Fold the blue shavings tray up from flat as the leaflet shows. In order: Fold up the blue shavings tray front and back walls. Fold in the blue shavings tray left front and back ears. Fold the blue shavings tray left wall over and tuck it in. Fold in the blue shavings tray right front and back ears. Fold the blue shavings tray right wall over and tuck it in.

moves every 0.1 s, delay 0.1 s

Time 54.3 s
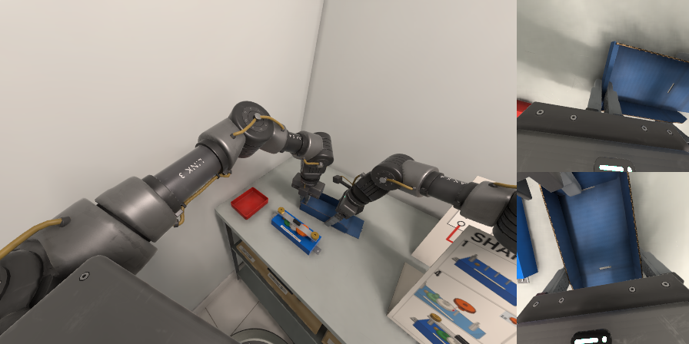C541 R576645349474595519559500580104e617559282 L550643363504600506580500441007e495547335

L500511500
L500514500
L500515500499500500508
L500516500
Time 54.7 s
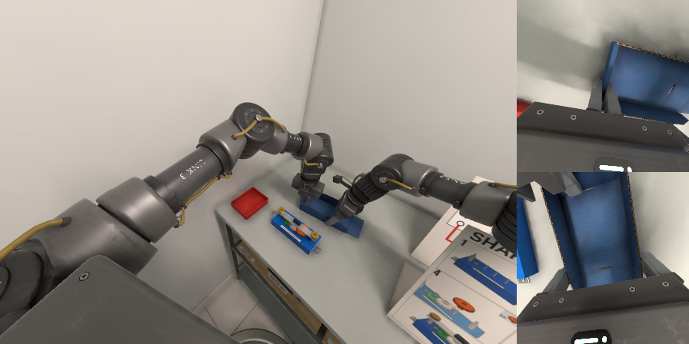C541 R576645350474595519560500580104e617560283 L550644363504600506580500440006e496548336

hold
hold
L500508500500500500500
hold
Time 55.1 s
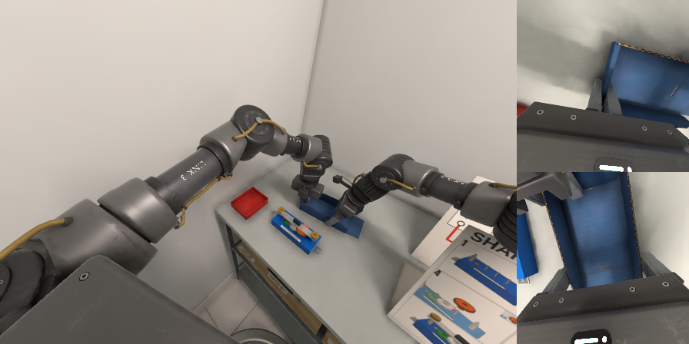C541 R576645349474595519560500580104e617559283 L550645363504600506580500440007e496549336

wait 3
R500499501500500500510 L500504499500500501490
R501498500 L500501499
R507495495499500499500
R515494489499500498500
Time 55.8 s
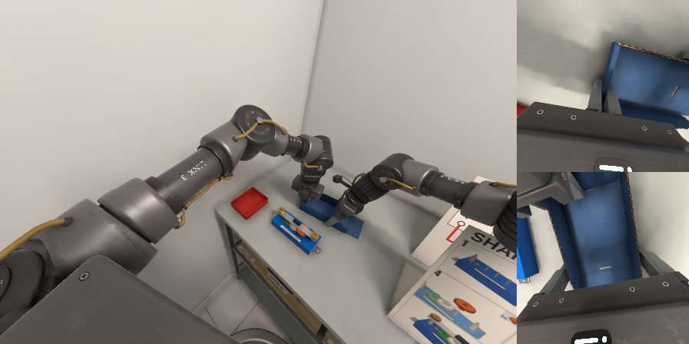C541 R576645349474595519560500580110e617558282 L550645362504600507580501440006e496548335

R522495484498500497500
R526499481
R524501483498500498500 L500501500
R518501487498500498478
